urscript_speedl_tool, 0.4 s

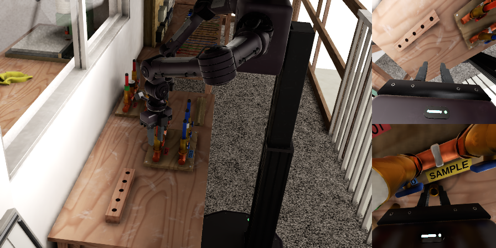R -47 1073 2012, 0 100 -1, 35 0 94, 23. L -58 841 1287, 0 100 0, 72 0 69, 32. Base. Camera 1097, 3 51 86, 100 -6 0

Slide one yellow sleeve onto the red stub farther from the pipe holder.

speedl(in_tool([0.000, -0.002, -0.191, 0.00, 0.00, 0.00]), a=5) # right
rq_move(210) # right
speedl(in_tool([0.000, 0.000, 0.000, 0.00, 0.00, 0.00]), a=5) # left
rq_move(181) # left
set_base([0.000, 0.000, 0.000])
